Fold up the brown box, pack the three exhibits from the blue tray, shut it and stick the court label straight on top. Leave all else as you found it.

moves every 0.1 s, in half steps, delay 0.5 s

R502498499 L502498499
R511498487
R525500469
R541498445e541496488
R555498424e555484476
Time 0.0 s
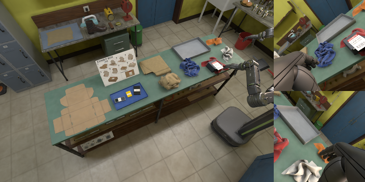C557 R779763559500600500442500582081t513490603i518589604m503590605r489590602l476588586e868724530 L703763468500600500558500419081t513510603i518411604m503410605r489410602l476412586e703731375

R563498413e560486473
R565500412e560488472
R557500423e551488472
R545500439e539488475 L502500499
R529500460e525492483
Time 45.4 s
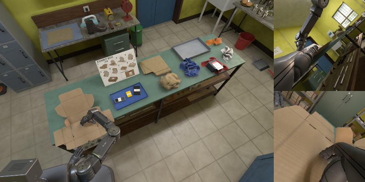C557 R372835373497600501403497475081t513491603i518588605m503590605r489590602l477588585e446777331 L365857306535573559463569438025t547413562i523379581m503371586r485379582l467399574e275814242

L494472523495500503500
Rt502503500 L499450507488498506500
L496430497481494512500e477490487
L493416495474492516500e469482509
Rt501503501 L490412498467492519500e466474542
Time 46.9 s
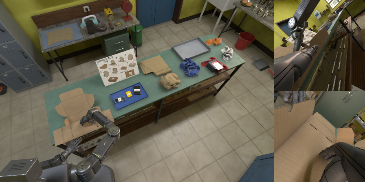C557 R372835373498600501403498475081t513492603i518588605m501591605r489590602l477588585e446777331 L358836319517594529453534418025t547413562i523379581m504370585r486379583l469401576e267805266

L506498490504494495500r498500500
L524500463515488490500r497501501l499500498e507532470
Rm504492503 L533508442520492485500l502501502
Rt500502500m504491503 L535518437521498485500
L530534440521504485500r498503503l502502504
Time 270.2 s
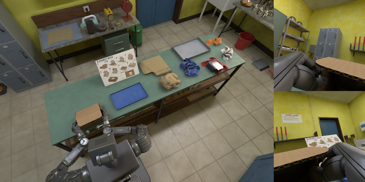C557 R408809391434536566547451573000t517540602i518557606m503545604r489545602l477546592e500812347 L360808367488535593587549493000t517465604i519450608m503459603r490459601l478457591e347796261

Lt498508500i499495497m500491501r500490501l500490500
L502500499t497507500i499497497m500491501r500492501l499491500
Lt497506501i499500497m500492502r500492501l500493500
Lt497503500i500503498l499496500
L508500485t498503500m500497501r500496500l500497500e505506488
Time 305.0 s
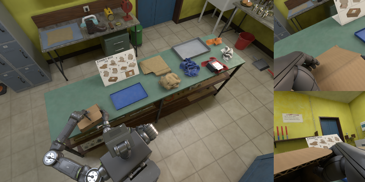C557 R407809390434536566547451574000t515539602i516552605m504545604r489544602l477545592e499819348 L387796376533594498554479418081t512508604i518413605m503413605r490413602l476415587e359753286

R502498499t499496500i500504500m500504500r500505500l500505500
Rt498489501i500505500m500507501r500508500l500506500
Rt497490501i501503500r500508500l500506500
Rt498492501i501500500l500506500
Ri501498500m500502500
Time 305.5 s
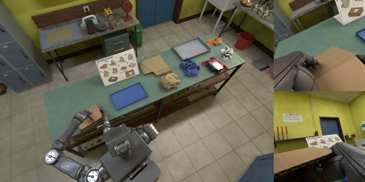C557 R407809391434536566546451574001t516537603i516555605m503547605r489545602l477547592e499819348 L389798376530595500557482420081t512508604i518413605m503413605r490413602l476415587e359753287

R514498484t499497501i500497500m500502500r500502500l500504500e509508482
R528498463l500502500e523516452
R542498456t499497500i500500499m500503500r500503500l500503500e536522434
R549494464t500499500i500499500m500501500r500500501l500501500e540518434
R553490486t500496500i500504500m500504500r500504500l500504500e547514447
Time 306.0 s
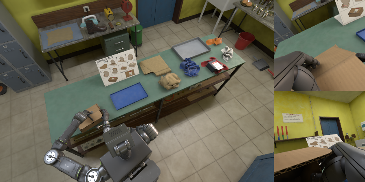C557 R407809391434536566546451574018t513526604i517558606m503554605r489555602l477555592e499819348 L389798376529596500557483420081t512508604i518413605m503413605r490413602l476415587e359753287

R558488508502498499500t500499500i500501500m500501500r500501500l500501500e551510460
R556488525500492491500t500495500i500505500m500505500r500505500l500505500e557504489
R546486537498482483500t500499500i501500500m500500499r501500500l500500499
R533486551494466467500t500494500i500505500m500505500r500505500l500505500
R522484565492448450500t500499500i500501500m500501500r501500500l501500500e576466612
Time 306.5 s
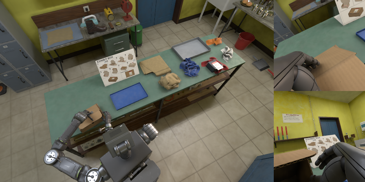C557 R414808384434537565546451574021t512523605i517556605m503557605r489557602l477559592e505822339 L389798376529596500557483420081t512508604i518413605m503413605r490413602l476415587e359753287

R513480574492430437500t500494500i500506500m500506500r500506500l500506500e579434662 Lm501501500
R507478580490420429500t500499500i500501500m500501500r500501500l500501500e575394698
R505478580490414424500t500494500i500505500m500505500r500506500l500506500
R504478581489414422500t500499500i500501500m500501500r500501500l500501500
R499480577490420429500t500494500i500506500m500505500r500506500l500505500 Lm499500500
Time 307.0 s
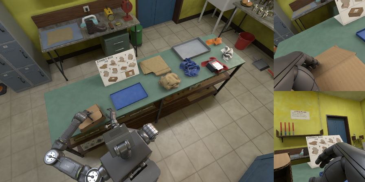C557 R423806391431547555529448581031t512518605i518561605m503561605r490562602l477563592e517822339 L389798376529596500557483420081t512508604i518413605m503413605r490413602l476415587e359753287

R492482572492430437500t501500500i500501500m500501500r500501500l500505500
R475490560498438449500t500495500i500505500m500505500r500505500l500505500 Lt501499500
R457500552503444462500t500498500i500501500m500502500r500501500l500504500
R440510545507446470500t500494500i500506500m500506500r500506500l500503500
R429516541509448473500t500497500i500501500m500502500r500501500l500502499
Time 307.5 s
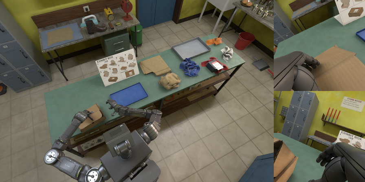C557 R424805406448584512453459578040t512513605i518565605m503566605r490566602l477568592e531801376 L389798377529596500557483420081t512508604i518413605m504414605r490413602l476415587e359753287

R426520540511448474500t500494500i500506500m500505500r500506500l500502499
R425520538512448476500t500496500i500502500m500501500r500502500l500501500
R427522533513448477500t500494500i500507500m500507500r500507500l500506498
R429522528513450477500t500495500m500503500r500502500l500504499
R429524512514450484500t500494500i500507500m500507500r500507500l500507497
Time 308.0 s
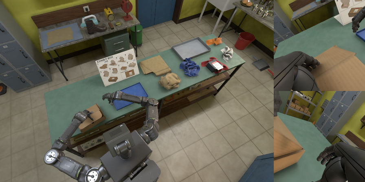C557 R417806418477597496414482548051t512508605i518571605m503572605r490572602l477576592e522781393 L389798377529596500557483420081t513508604i518413605m503413605r490413602l476415587e359753287

R432528495514450493500t500494500i500504500m500503500r500503500l500503499 Lm500500501
R434534476515450499500t500494500i500506500m500508500r500508500l499506497
R435538461515450503500i500505500m500503500r500504500l500502499 Lt499500500
R447540449513458504500t500495499i500506499m500508500r500508500l500505497
R465540441509472504500t500495499l500505497
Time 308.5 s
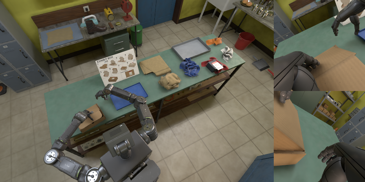C557 R402811427496600498401496511065t512500605i518578605m503577605r490578602l477578590e497775395 L389798377529596500557483420081t513508604i518413605m503413605r490413602l476415587e359753287

R483534446l499505497 L504502498504500503500m500501500
R495524460 L505504497507500505500t500499500i500501500m500502499r500501500
R501512475 L507510496516500514500
L506516495528500524500t500497501m500501500l500498499
L506520495535500529500t500495501i500501500m500501500r500503500l500502501
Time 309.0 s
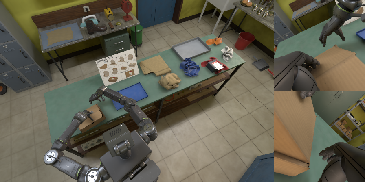C557 R389818421495600506403497476081t512492604i518587605m503586606r489588603l477583588e477772388 L389798377529596500557483420081t513508604i518413605m503413606r490413602l476415587e359753287

L508520498539500532500t500488502i500505501m500503500r500506500l500505502
L507520501539500532500t500487502i500506501m500503500e501538484
L505518504539500532500t501487501i500505501m500503500r500504500l500504502e503536489
L504514507537500528500t501493500i500502500r500503500
Ri501501500 L501512506532500524500t501495500
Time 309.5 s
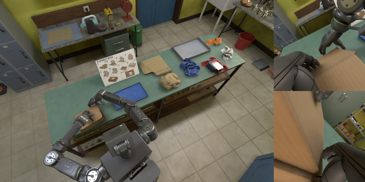C557 R387823415494600508404496472081t512489603i517589604m503589605r489590602l477585587e477777387 L389799376522597508558494419080t512507604i518415605m503414605r490414602l476414587e359755285

L499510507529500521500
L498510505525500518500
L498510505522500516500l500501500
Ri502500500 L498508505521500514500
L498506505516500510500
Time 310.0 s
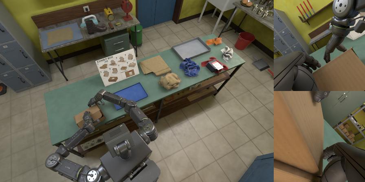C557 R387823414494600507404496472081t512489603i517589604m503589605r489590602l477585587e477777386 L389803378499593537555532423066t511498605i518421606m503418605r490421602l476420590e358762281

hold
hold
hold
L501500502501498502500
hold
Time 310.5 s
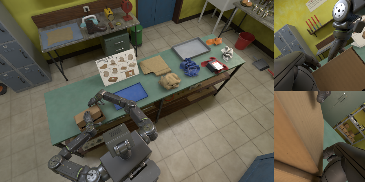C557 R387823414494600507404496472081t512489603i517589604m503589605r489590602l477585587e477777386 L388804379489585552550550429066t511498605i518421606m503418605r490422602l477421590e360769279

Ri502501500
hold
hold
R504500498500498500500
hold
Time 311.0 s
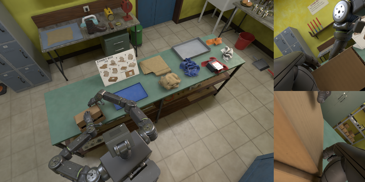C557 R387823414494600507404496473081t512489603i517589604m503589605r489590602l477585587e477777386 L388805380487583554549553431066t511498605i518421606m503418605r490422602l477421590e360770279

hold
hold
hold
hold
hold
Lt502494500i500502500m500503500r500501500
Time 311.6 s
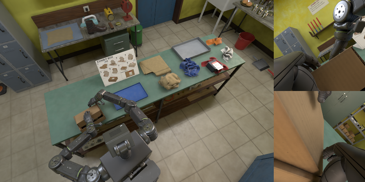C557 R387823414494600507404496472081t512489603i518590604m503589605r489590602l477585587e477777386 L388805380487583554549553431066t511498605i518421606m503418605r490422602l477421590e360770279

Ri502499501 Lr500503500l500502501
Li500502500
Lt501494500i500503500m500503500r500504500l500503502
Lt501494500i500503500l500503501
Lt501493500i500503500m500503500r500503500
Lt501493500i500503500m500503500r500503500l500503500
Ll500502500
Lt502493500i500503500m500503500r500503500l500503500
Lr500503500
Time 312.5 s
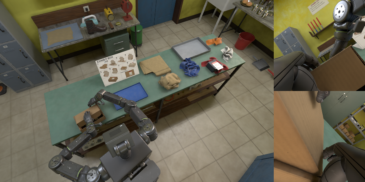C557 R387823414494600507404496472081t512489603i518589604m503589605r489590602l477585587e477777386 L388805380487583554549553431060t512495605i518423606m504421605r490425602l477423591e360770279

Ri501500500 L504506498505502504500t501493500i500503500m500503500r500501500l500502500
L506518495512502510500l500502500e504518494
L511530490517502511500t501493500i500503500m500502500l500502500e508530489
L513536486517502511500m500502500e511536490
R501496502i502500500 L513536486l500501500e511532490
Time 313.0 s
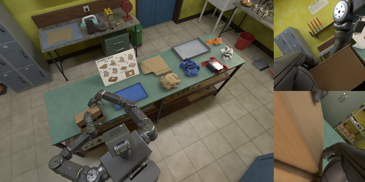C557 R387823414494600507404496472081t512489603i518589604m503589605r489590602l477585587e477777386 L388805380487583554549553431052t511491604i518428606m504426605r490428602l477428592e360770279

R498492505 L511528487504500503500i500504499m500503500r500502500e506518495
R496486513500502500500 L508516489491498496500t501497500i500502500m500501500r500501500
R494478523500504500500 L508506489481498489500t499500500i500500501m500501500r500501500
R501472529499510498500t500501501i499501500m500499500r500499500l500502499 L508496489475498486500t499501500i500499501m500499500r500499500l500499500
R515470528499516498500 L506492490471498483500
